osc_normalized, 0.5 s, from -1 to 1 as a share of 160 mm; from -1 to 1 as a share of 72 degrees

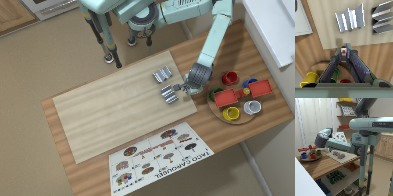R 601 -19 103, 4 -1 -100, -92 39 -4, 11. Base. Camera 646 -304 1120, -13 11 -99, 62 78 0

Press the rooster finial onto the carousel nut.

[0.227, 0.364, 0.591, 0.031, -0.200, 0.002, 1.00, 0.000, 0.000, 0.000]
